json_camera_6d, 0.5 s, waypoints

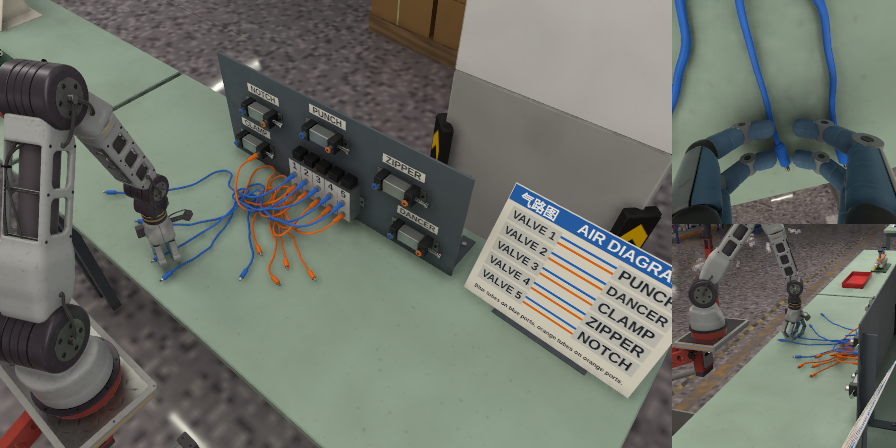R -455 87 1395, -5 69 72, 50 64 -58, 17, tips 18 -16 131, 18 16 131, -18 16 131, -18 -16 131. Base. Camera 1089, -2 -67 -74
{"arm": {"position": [-0.455, 0.087, 1.395], "rotation": [0.864, -0.331, 0.380, 0.502, 0.640, -0.582], "gripper": 0.017, "thumb": [0.018, -0.016, 0.131], "index": [0.018, 0.016, 0.131], "middle": [-0.018, 0.016, 0.131], "ring": [-0.018, -0.016, 0.131]}, "base": [0.000, 0.000, 0.000]}

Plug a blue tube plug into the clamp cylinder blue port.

{"arm": {"position": [-0.461, 0.080, 1.397], "rotation": [0.700, -0.454, 0.552, 0.712, 0.514, -0.479], "gripper": 0.014, "thumb": [0.018, -0.015, 0.130], "index": [0.018, 0.015, 0.131], "middle": [-0.018, 0.015, 0.130], "ring": [-0.018, -0.016, 0.130]}, "base": [0.000, 0.000, 0.000]}
